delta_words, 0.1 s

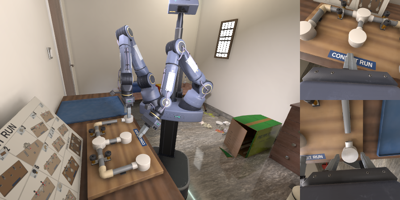R -130 402 780, 0 100 0, -40 0 92, 67. L -37 442 607, -57 72 -39, -57 -1 82, 0. Base. Camera 478, 1 36 93, 100 -4 0

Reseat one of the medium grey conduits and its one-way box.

R left 29 up 28 near 14 tipaway 0 L right 10 down 19 away 5 tipaway 2 tipright 3 B500500500
